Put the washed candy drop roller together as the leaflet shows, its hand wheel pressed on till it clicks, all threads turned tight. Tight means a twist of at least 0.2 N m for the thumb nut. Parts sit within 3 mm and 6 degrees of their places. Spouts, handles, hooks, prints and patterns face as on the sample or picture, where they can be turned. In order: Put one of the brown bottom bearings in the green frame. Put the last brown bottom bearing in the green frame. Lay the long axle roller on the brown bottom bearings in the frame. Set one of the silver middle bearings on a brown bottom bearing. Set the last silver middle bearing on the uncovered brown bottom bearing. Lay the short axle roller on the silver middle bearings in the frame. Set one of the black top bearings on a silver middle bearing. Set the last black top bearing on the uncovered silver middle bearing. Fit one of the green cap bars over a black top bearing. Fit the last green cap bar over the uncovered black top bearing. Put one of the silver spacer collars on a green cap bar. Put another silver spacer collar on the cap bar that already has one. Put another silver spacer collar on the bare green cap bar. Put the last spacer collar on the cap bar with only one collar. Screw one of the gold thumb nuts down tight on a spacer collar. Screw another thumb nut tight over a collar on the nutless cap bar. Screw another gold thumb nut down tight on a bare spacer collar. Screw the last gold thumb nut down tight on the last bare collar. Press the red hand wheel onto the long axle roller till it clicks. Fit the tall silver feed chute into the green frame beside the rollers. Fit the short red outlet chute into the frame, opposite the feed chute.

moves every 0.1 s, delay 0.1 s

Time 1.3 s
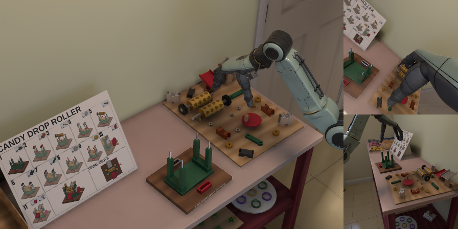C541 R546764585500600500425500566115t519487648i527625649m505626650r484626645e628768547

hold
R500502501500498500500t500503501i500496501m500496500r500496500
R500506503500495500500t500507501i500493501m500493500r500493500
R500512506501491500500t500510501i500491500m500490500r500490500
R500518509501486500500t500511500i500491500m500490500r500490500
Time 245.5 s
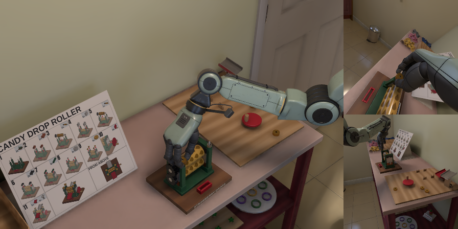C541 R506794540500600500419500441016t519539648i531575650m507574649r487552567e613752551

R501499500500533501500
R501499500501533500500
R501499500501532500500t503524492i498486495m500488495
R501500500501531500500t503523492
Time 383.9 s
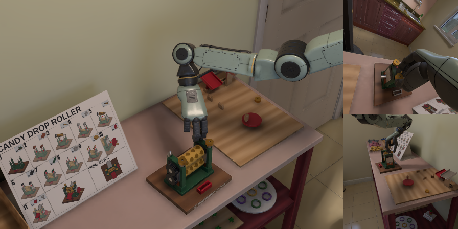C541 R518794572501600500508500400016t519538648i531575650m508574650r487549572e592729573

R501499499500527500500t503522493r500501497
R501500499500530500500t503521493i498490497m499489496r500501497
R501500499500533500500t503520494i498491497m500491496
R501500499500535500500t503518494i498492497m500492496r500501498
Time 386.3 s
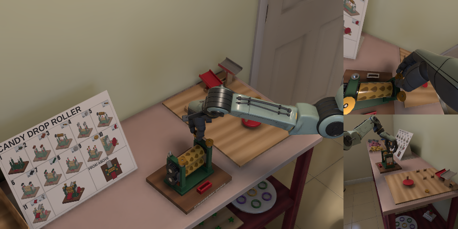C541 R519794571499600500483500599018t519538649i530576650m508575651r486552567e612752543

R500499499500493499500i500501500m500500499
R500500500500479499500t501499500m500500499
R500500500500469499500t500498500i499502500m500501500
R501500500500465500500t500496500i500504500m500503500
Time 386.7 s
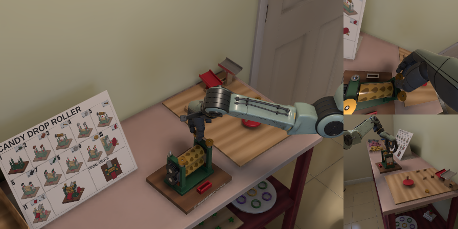C541 R518794571501600500466500594022t519536649i531577650m508577650r486552567e618755545

R501500500500464500500m500503500
R501500500500465500500t500498500i500501500
R500500501499466501500r500500501
R500501502499467501500m500499500r500498505
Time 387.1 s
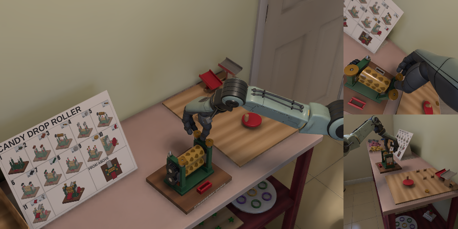C541 R519794571501600500422500562028t519533649i531581650m508580650r486552567e628760549

R501501502500468500500i500499500r500499506
R501500501500468500500r500499506
R501501501499467500500r500499506
R500501501499467500500r500498505
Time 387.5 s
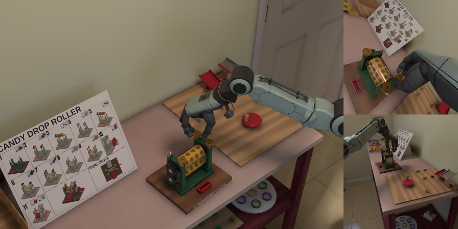C541 R519794571500600501401500517027t519533649i531579650m508579650r486550574e630760554

R499500501499468500500r500498504
R499500501499467500500
R500501502499466499500
R500500502500465499500r500500501
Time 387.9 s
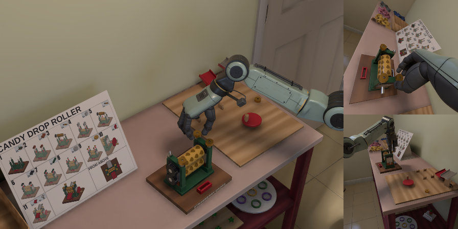C541 R519794571500600500406500466027t519533649i531579650m508579650r487548579e623757561

R500500501500464500500
R500500500499464499500
R500500500499464499500
R500500501500464499500
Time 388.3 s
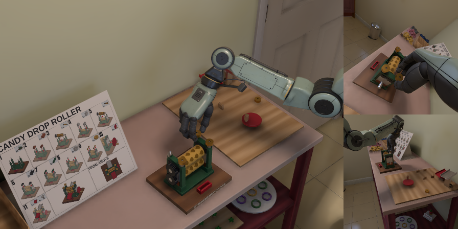C541 R518794572500600500438500421027t519533649i531579650m508579650r487548580e611748568

R500500501500465499500
R499499500500467499500
R499499499500470499500
R500499500500473500500
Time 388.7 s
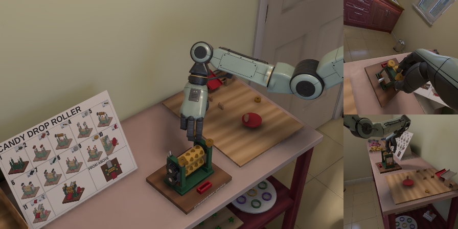C541 R518794572500600500486500401027t519533649i531579650m508579650r487548580e596733572

R500499500500475500500t500501500i500497500m500499500
R500500500500478499500t500505500i500494500m500495500
R499499500500483500500i500493500
R500499500500490500500t500505500i500493500m500495500
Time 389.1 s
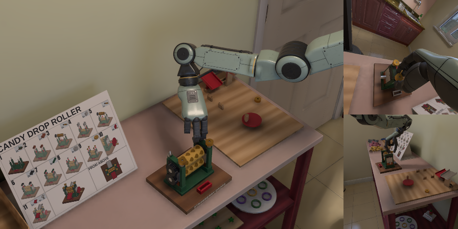C541 R518794572500600500522500403022t519535649i531576651m508576650r487548580e585719573

Rt500500499i500498499m500495500
Rm500495500
Rt501515496i498490497m500495497r500500499
Rt503528491i497484495m500490494r500500496
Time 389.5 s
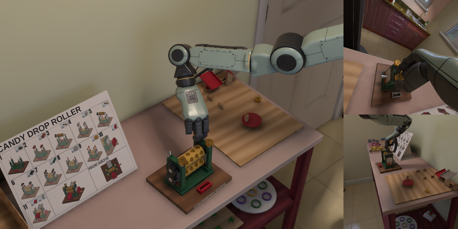C541 R518794571500600500528500404020t519534649i531574650m508572651r487548580e583717573

R500501501500505500500t503532489i497482494m500488493
R500501501500511500500r500500496
R500501501501517500500t504532488i497481493m499487494r500500497
R500501501500521501500t505535486i496480493m498484493r500500497
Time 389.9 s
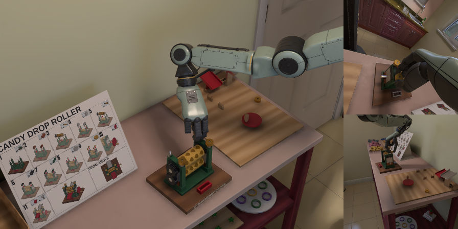C541 R518794572501600500517500401016t518538648i532573650m509573649r487548575e589725573

R500501501500524501500t507539484i495479492m498482492r500501497
R500501501500528500500t507540482i495478491m499481491r500501497
R500501501500531500500t508540482r500501497
R500501501500533501500i496477491r500501497
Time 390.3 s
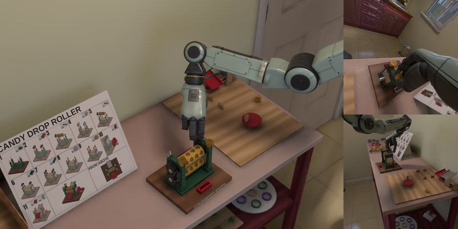C541 R518794572501600500478500402015t518538648i531573651m507573650r487549571e601739571

R501501500500533501500
R501501500500532500500
R500501500500532500500r500502498
R500501500501533500500
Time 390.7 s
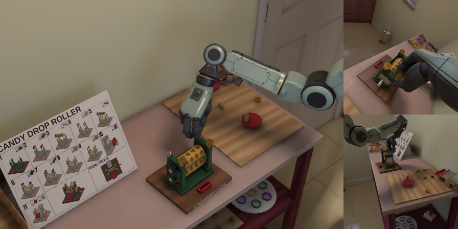C541 R518794572501600500434500425015t518538648i532572651m508573650r486550569e615751566

R501501500501531500500
R501501500500524501500
R500501500500516501500
R500500500501508500500t512540482m499480490
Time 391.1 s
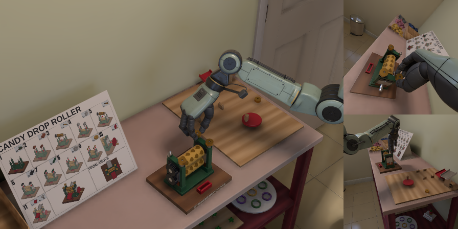C541 R519794572500600500409500458015t515538648i532571650m508573650r486552567e623757561

hold
hold
hold
R500500500500509500500t514540482
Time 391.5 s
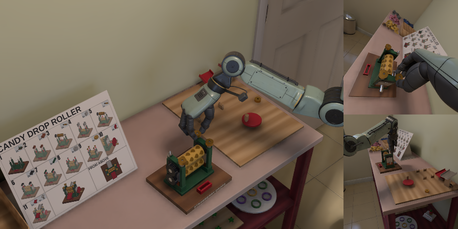C541 R519794572500600500408500461014t515538648i532571650m508573650r486552567e624757560

R500501500500518500500
R500500500500520500500
R500500500500519500500
R500500500500512500500
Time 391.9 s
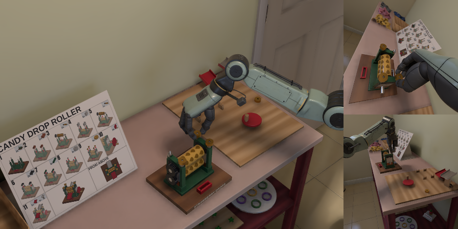C541 R519794572500600500401500485014t516538648i532571650m508573650r486552567e628759557

Rt515540482i495478491
hold
hold
R500500499501509500500
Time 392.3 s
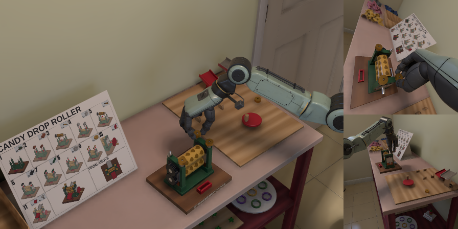C541 R519794572500600500400500491014t516539648i533571650m508572649r486552567e628759556

R500500498501518500500t516540481i493477490
R500500498500521500500
R500500499500520500500
R500500499500513500500
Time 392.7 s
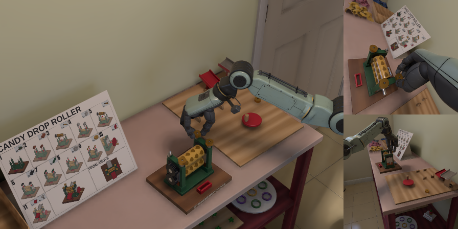C541 R519794572500600500401500516015t516538648i531573651m508572649r486552567e630761553

hold
hold
R500500499500507499500t517541481
R500500498500512499500
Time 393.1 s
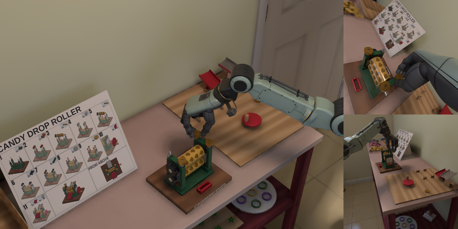C541 R519794572500600500403500524015t516538648i531573651m508572649r486552567e630761552

R500500498501514500500
R500500498501514500500
R500500498500509500500
Rt519541481
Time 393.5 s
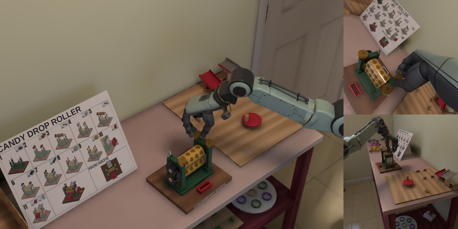C541 R519794571500600500409500541015t516538648i531573651m508572649r486552567e630761551

R500500499
hold
R500500498500502499500
R499501496500507500500
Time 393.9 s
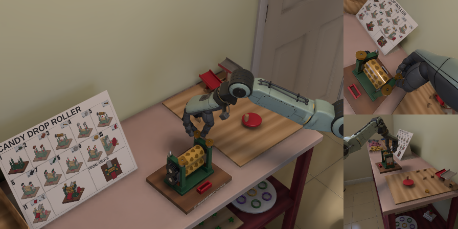C541 R519794572500600500410500543015t518538648i530574651m508570648r486552567e630761551

R499501495500512500500i497473489m498485492
R499500495500514500500
R498500495500513500500
R497500495500508500500i494472488m501492496
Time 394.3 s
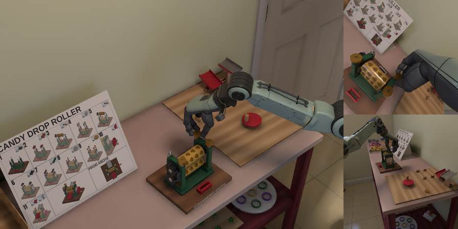C541 R519794572500600500418499557011t517539648i533574651m506565646r486552567e629760549

hold
hold
Rt519540480i492471487
Rt515530488i493478491m500494497
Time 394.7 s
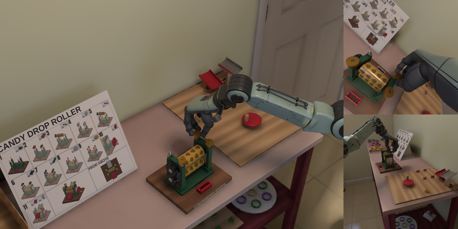C541 R519794572500600501420499561010t517540648i534574651m507565646r486552567e629760549

Rt506511497i500490497m500498499
Rt499500500i510498500m500501500
Rt499499500
Ri501499499m500501500
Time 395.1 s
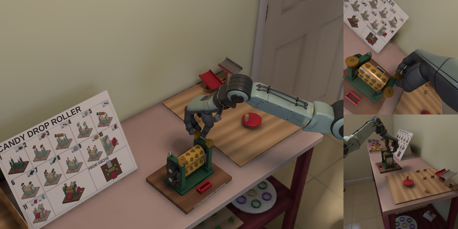C541 R519794572500600501421499561014t516538648i534576651m507566646r486552567e628760549

R496500494499500500500t502499500i501500500m500502501
Rt502497500i500502500m500504501
Rt503494500i499506499m501511502r500498504
Ri497504499m501515503r500497507
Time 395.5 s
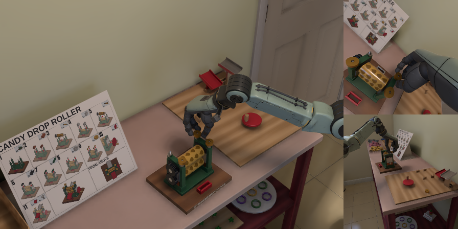C541 R519794572500600500421500561017t517536648i535578651m506567646r486552567e628760549

Rt502498500i497502499m502517504r500497508
Ri498499500m502511503r500499507
Rm501501501r500500505
R502499503500499500500i499499500m500496500r500500504
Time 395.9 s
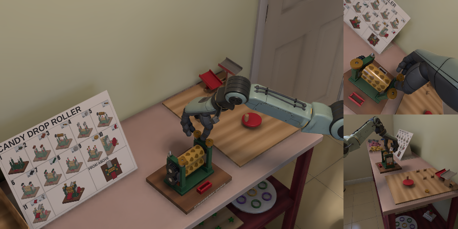C541 R518795570500600500421500561031t519533648i532580650m509585650r487549577e628760548

R502499503500495500500m500494500
R500500502500489500500m500497500
R499501500500481500500
R500500499500474500500
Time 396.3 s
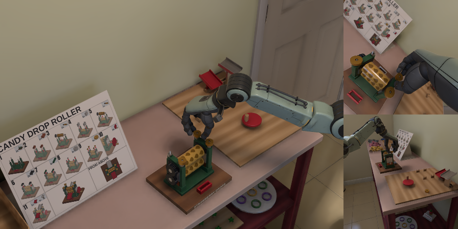C541 R518794571500600500414500550028t519533648i531580650m509580650r487548580e629760550

R501499500500472500500
R501500501499472500500
R500500501499472500500
R499500501500473500500
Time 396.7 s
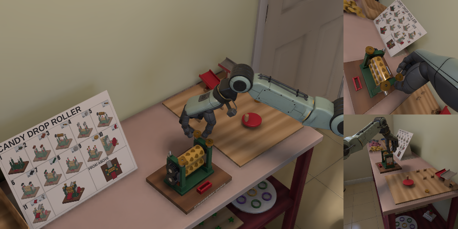C541 R519795571501600500400501510028t519533648i531580650m509580650r487548580e629760555

R499500501500478500500
R500500501499485500500
R501500500499493500500
R501499500
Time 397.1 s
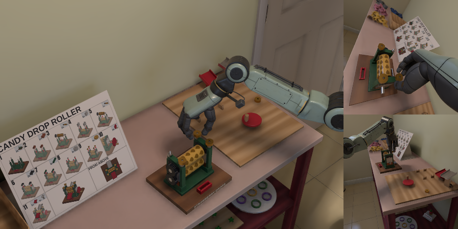C541 R518794572500600500402500480028t519533648i531580650m509580650r487548580e627759558

hold
R500500500
hold
hold
Rt500501501i500496500m500495500
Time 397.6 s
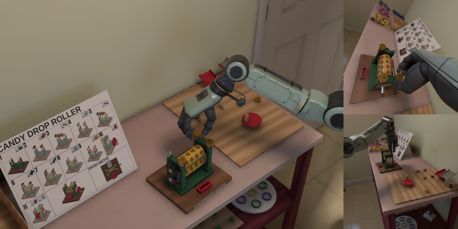C541 R519794572500600500402500480028t519533648i531580650m509580650r487548580e627759558

Rt500503501i500494500m500494500
Rt500504501i500494500m500494500
Rt500505500i500494500m500499499
R501501500500504500500t500502499i500498499m500497499
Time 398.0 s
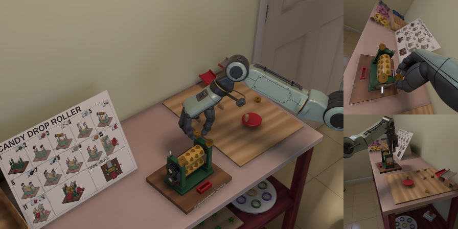C541 R518794572500600500402500480021t519535649i531575651m509575651r487548580e627759558

R501501500500510500500t502517495i499492497m499491496r500500498
R501500500500517500500t503529489i497486494m499484493r500500496
R501500500500523500500t505540482i496479492m498479490
R500500500501525501500t505533487i497483494m499483492r500500496
